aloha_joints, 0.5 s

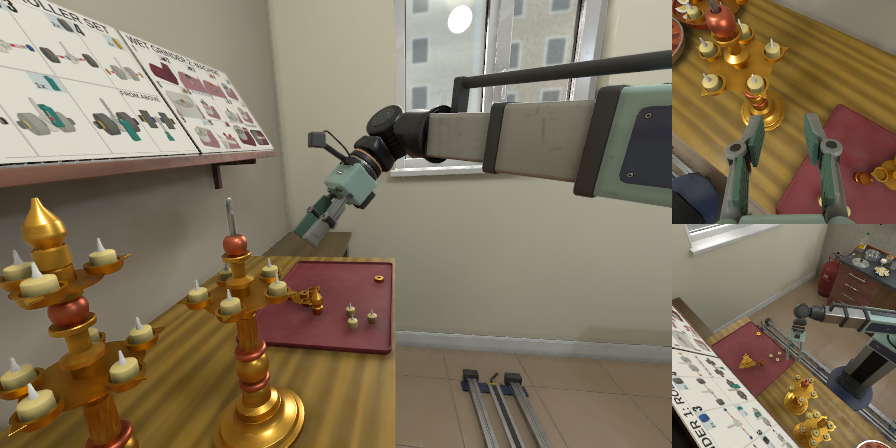R joints 46 95 79 78 47 -87 99, 614 -345 267, 61 43 -67, 58 -82 0, 41. Torso joints 694. Camera 474 121 403, 19 -95 -25, -98 -18 -6
[0.805, 1.661, 0.079, 0.078, 0.828, -1.520, 1.736, 0.43, 0.694]

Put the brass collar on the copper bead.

[0.964, 1.551, 0.115, 0.115, 0.834, -1.563, 1.548, 0.43, 0.694]
